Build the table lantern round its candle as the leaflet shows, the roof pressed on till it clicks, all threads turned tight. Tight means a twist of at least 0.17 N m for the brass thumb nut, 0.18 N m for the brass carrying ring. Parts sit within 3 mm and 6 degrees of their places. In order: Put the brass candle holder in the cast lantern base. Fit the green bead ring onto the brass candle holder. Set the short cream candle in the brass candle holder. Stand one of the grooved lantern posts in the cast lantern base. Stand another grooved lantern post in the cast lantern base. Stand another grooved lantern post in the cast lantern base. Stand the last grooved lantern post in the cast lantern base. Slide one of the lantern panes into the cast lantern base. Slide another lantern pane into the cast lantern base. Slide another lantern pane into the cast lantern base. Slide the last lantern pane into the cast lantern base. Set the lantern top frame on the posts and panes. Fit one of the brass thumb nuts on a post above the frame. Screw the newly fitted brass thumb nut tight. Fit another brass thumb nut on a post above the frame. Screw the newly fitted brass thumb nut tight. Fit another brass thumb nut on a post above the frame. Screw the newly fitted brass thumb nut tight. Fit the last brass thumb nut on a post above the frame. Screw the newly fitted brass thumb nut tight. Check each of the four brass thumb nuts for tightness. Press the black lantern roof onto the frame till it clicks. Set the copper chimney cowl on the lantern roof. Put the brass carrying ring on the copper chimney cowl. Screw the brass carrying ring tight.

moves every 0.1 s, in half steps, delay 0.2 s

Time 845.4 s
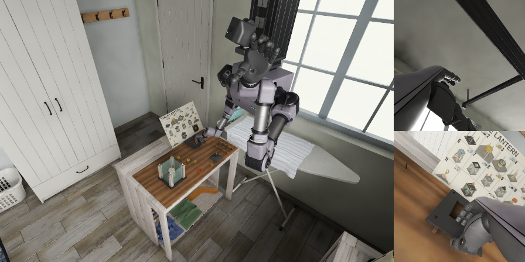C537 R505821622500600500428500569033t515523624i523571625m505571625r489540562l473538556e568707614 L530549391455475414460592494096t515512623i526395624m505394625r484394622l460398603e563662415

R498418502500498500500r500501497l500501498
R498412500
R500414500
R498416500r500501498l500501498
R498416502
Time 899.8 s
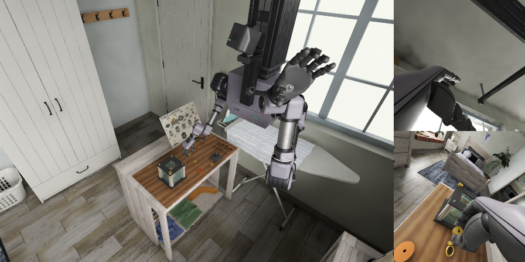C537 R484785550500600500425500434016t515529624i522559625m505561625r488542556l472540551e550687608 L551549361473475407462592486096t515512623i526395624m505394625r484394622l460398603e579662390

R488488476500428498500
R490486476500424500500
R490486476500420498500
R488488476502416498500
R486488474500416498500
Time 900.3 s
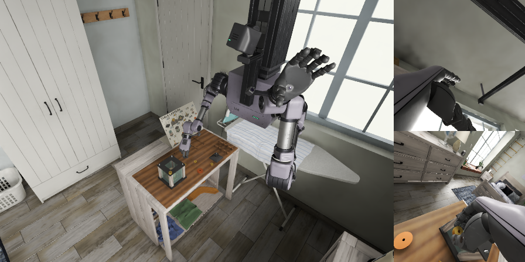C537 R481782543499600500479500402016t515529624i522559625m505561625r488542556l472540551e528682614 L551549361473475407462591486096t515512623i526395624m505394625r484394622l460398603e579662390

R490488476500418498500
R488488478500416498500
R488488478502416498500
R488488478502418498500
R488488480502418498500
